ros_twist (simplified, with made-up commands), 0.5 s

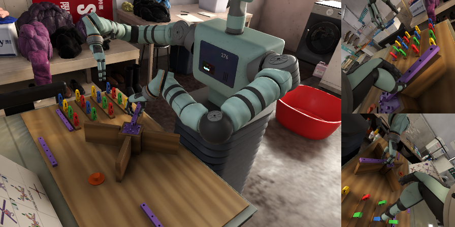R 416 -335 227, 0 0 -100, 35 94 0, 81, tips 13 -10 103, 18 89 104, 3 90 105. L 373 -135 128, -4 -9 -100, -69 72 -4, 11, tips 13 -27 104, 18 -51 105, 3 -51 106. Base. Camera 831 577 703, -56 -62 -55, -78 62 9

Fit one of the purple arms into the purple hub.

right_twist: {linear: {x: 0.000, y: 0.000, z: 0.000}, angular: {x: 0.00, y: 0.00, z: 0.00}}
right_gripper: {position: 0.081}
right_thumb: {thumb_x: 0.000, thumb_y: 0.000, thumb_z: 0.000}
right_index: {index_x: 0.000, index_y: 0.000, index_z: 0.000}
right_middle: {middle_x: 0.000, middle_y: 0.000, middle_z: 0.000}
left_twist: {linear: {x: 0.000, y: 0.000, z: -0.020}, angular: {x: 0.10, y: -0.10, z: 0.00}}
left_gripper: {position: 0.000}
left_thumb: {thumb_x: 0.000, thumb_y: 0.000, thumb_z: 0.000}
left_index: {index_x: 0.000, index_y: 0.000, index_z: 0.000}
left_middle: {middle_x: 0.000, middle_y: 0.000, middle_z: 0.000}
cmd_vel: {linear: {x: 0.000, y: 0.000}, angular: {z: 0.000}}
